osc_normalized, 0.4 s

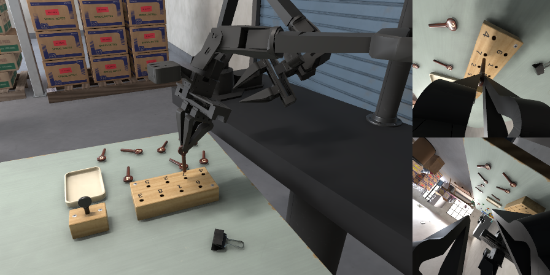R 200 -124 153, 84 -35 -41, -6 69 -72, 34. L 392 -36 107, 42 0 -91, 1 100 1, 5. Camera 602 426 381, -43 -78 -45, -87 49 -1

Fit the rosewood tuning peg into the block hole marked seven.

[0.000, 0.000, 0.000, 0.000, 0.000, 0.000, -0.04, -0.002, 0.012, -0.032, -0.003, -0.007, 0.102, 1.00]
